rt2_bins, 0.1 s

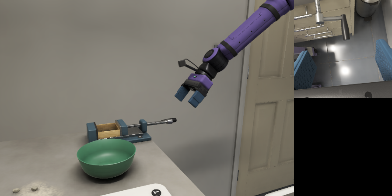R 796 153 1010, 1 65 -76, 100 -1 0, 94. Camera 129 556 1176, 92 -34 -21, -34 -94 0

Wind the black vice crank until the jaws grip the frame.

1 128 128 128 128 128 128 0
